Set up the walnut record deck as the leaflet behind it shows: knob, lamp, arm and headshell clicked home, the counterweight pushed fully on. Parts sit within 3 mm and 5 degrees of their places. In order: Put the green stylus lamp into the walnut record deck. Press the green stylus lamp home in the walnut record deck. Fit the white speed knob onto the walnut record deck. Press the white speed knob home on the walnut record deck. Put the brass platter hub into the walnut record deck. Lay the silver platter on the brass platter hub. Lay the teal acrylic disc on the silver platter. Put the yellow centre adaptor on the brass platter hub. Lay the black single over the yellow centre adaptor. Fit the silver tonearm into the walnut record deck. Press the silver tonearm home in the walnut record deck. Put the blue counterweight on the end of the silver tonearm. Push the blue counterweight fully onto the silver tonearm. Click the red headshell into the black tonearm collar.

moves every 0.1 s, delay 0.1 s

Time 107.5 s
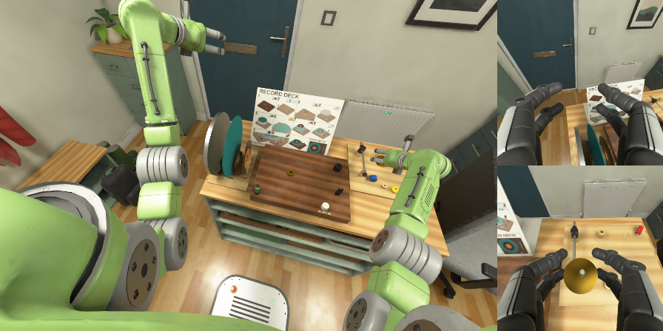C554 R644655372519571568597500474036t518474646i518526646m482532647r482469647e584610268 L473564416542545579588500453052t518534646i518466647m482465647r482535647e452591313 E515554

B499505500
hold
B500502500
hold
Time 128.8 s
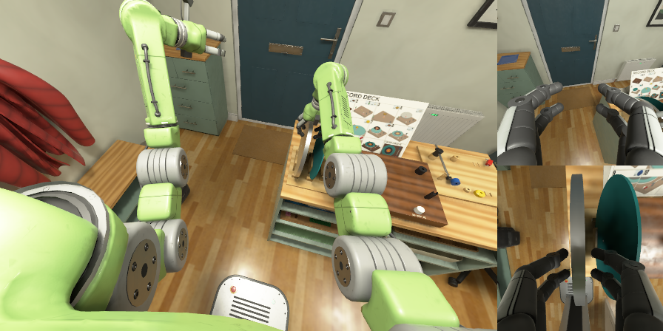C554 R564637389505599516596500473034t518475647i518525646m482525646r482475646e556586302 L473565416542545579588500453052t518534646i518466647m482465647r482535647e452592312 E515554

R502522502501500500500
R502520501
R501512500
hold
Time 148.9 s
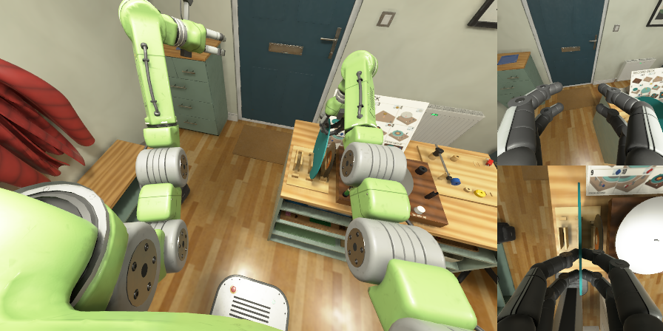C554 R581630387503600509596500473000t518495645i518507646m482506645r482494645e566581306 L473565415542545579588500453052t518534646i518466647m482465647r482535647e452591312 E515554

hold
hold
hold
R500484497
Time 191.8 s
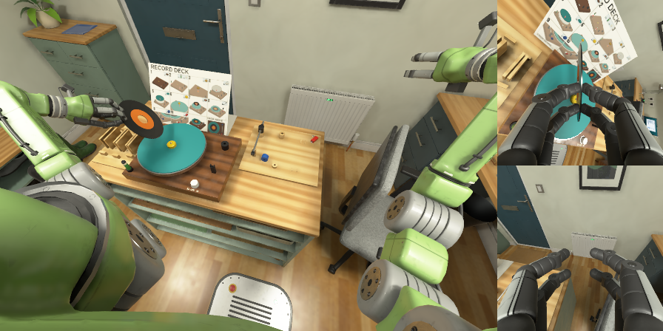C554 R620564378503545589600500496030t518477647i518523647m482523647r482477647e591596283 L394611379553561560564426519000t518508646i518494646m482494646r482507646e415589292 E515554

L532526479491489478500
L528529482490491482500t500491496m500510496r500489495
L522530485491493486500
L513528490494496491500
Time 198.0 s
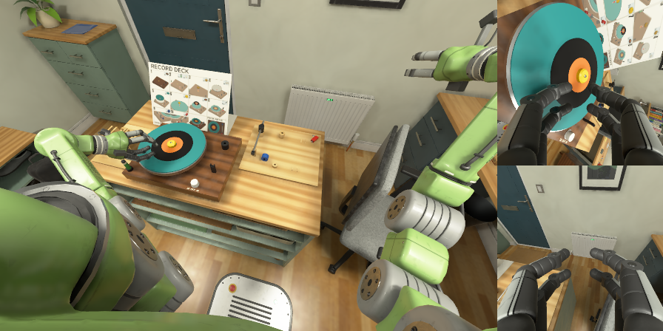C554 R620563379503545589600500496030t518477647i518523647m482523647r482477647e591595283 L413634373554566552556425537032t518524647i518476647m482476647r482524647e431601283 E515554

L560499526502511514500
L559502525503511514500
L558502524503511514500
L558503524503511514500
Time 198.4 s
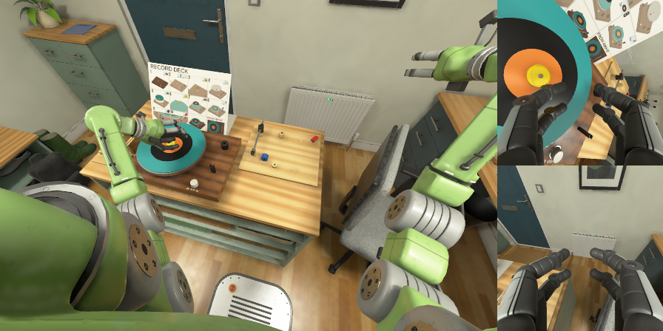C554 R619563378503545589600500496030t518477647i518523647m482523647r482477647e590595283 L438635383547575546575439524041t518529647i518471647m482471647r482529647e441603286 E515554

L559504525503511515500
L559505525502511515500
L559506525502511514500
L559506525503511514500
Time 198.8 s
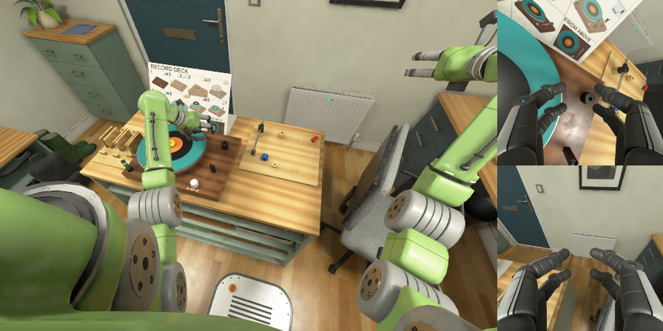C554 R619563378503545589600500496030t518477647i518523647m482523647r482477647e590595283 L463638395537583541590457508041t518529647i518471647m482471647r482529647e451603294 E515554

L559507525503511514500
L558508525503511514500
L558509525503511514500
L557510524503511514500
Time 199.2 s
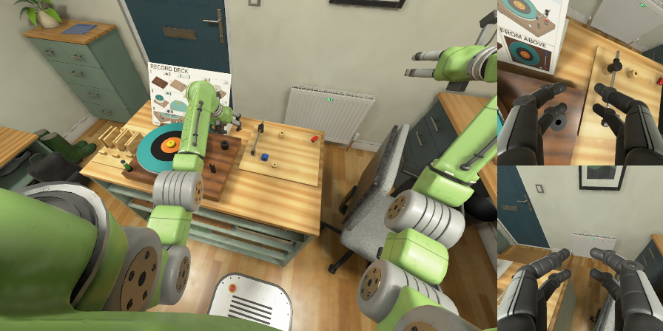C554 R619563378503545589600500496030t518477647i518523647m482523647r482477647e590595283 L489642406525589539597477491041t518529647i518471647m482471647r482529647e463600306 E515554

L557513524502510514500
L554515523502510513500
L544514519503508511500
L531511513503506508500
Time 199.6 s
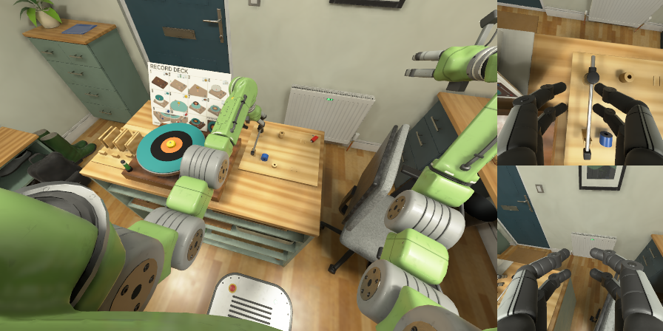C554 R619563378503545589600500496030t518477647i518523647m482523647r482477647e590595282 L511648416513591538597497476041t518529647i518471647m482471647r482529647e478593318 E515554

L516506505501503504500
hold
L497500499
Le499510501
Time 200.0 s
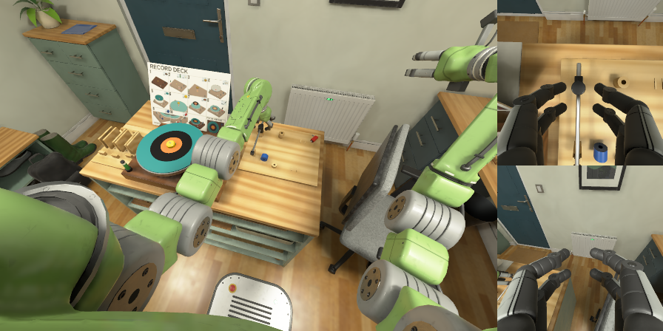C554 R619563378503545589600500496030t518477647i518523647m482523647r482477647e590595282 L516650417510592539596500473041t518529647i518471647m482471647r482529647e481591320 E515554

Le499510501
L498500499
hold
hold
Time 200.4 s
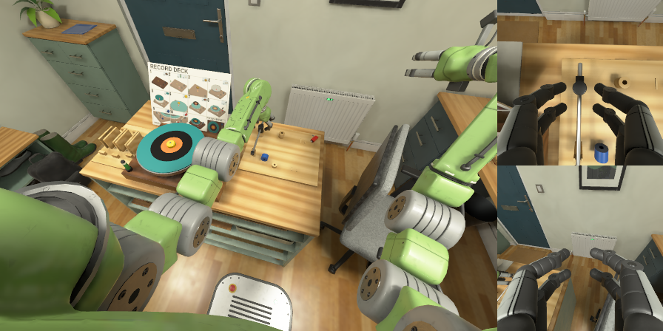C554 R619563378503545589600500496030t518477647i518523647m482523647r482477647e590595282 L515650418510592539596500473041t518529647i518471647m482471647r482529647e481593320 E515554

hold
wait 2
L498499499
L498500499
hold
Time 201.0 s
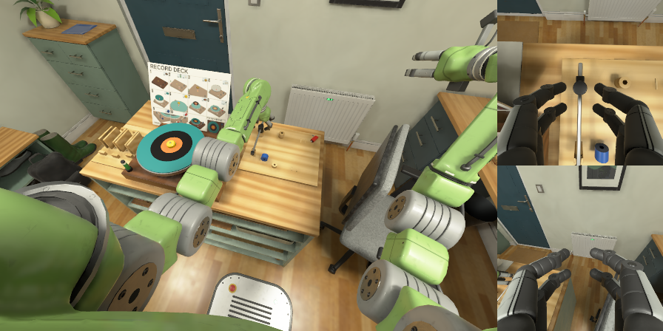C554 R619563378503545589600500496030t518477647i518523647m482523647r482477647e590595282 L515650418511592539596500473041t518529647i518471647m482471647r482529647e481593320 E515554

hold
hold
L498509498
L498518498501500500500
L499520499
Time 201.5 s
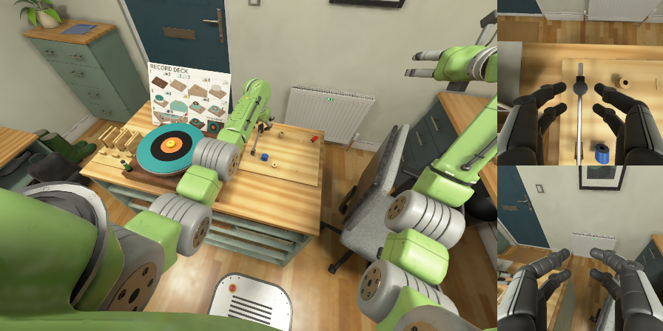C554 R619563378503545589600500496030t518477647i518523647m482523647r482477647e590595282 L515653418510592539596500473041t518529647i518471647m482471647r482529647e481595320 E515554

L499516499
L499513499
L499512498
L499506499
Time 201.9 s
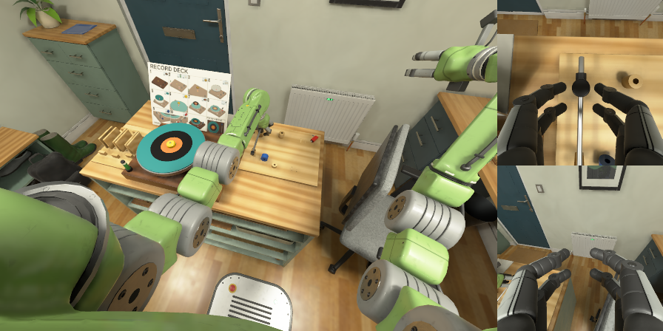C554 R619563378503545589600500496030t518477647i518523647m482523647r482477647e590595282 L515660418510591539596500473041t518529647i518471647m482471647r482529647e481597320 E515554

hold
hold
L499499498t500497500i500504500m500503500r500497500
Lt500494500i500506500m500505500r500494500
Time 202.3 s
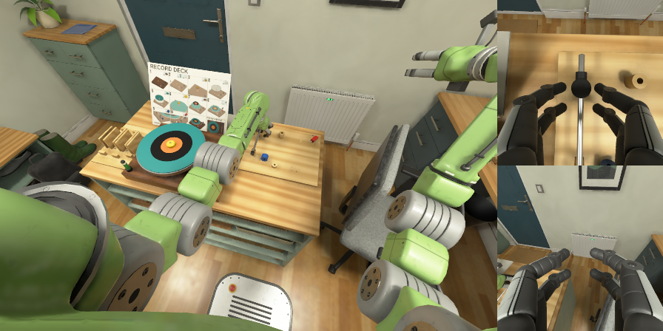C554 R619563378503545589600500496030t518477647i518523647m482523647r482477647e590595282 L515662418510591540596500473040t518528647i518472647m482471647r482528647e481597320 E515554

Lm500505500
Lt500494500i500506500m500505500r500494500
Lt500494500i500506500m500505500r500494500
Lt500494500i500506500m500505500r500494500
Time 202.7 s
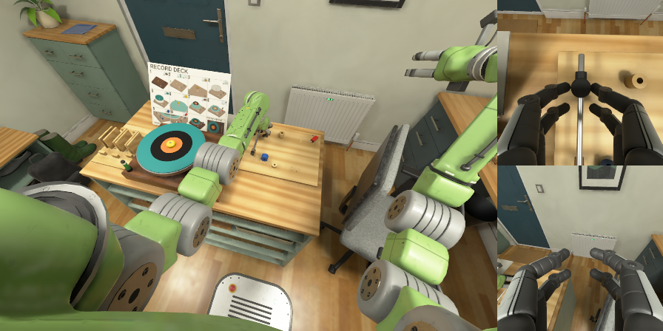C554 R619563378503545589600500496030t518477647i518523647m482523647r482477647e590595282 L515662418510591540596500473026t518521647i518479647m482477647r482521647e481597320 E515554

Lt500499500i500501500m500505500r500494500
Li500501499m500505500r500494500
Lm500505500r500494500
Lm500506500r500494500
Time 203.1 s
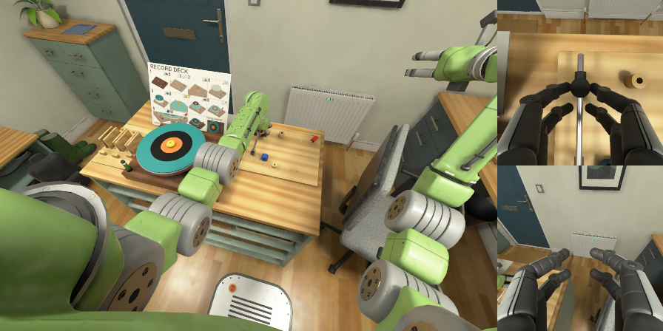C554 R619563378503545589600500496030t518477647i518523647m482523647r482477647e590595282 L515662418510591540596500473026t518521647i518479647m482483647r482514647e481597320 E515554

Lm500506500r500494500
Lm500506500r500494500
Lm500506500r500494500
Lm500506500r500495500
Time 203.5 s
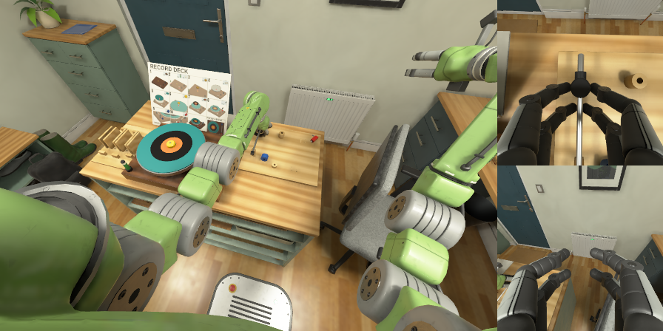C554 R619563378503545589600500496030t518477647i518523647m482523647r482477647e590595282 L515662418510591540596500473026t518521647i518479647m482490647r482508647e481597320 E515554

Lm500506500
Lt500492497i500510497m500508496r500491495
Lt500486495i500519493m500516491r500482490
Lt500481492i500526489m500523486r500475485
Lr500477486
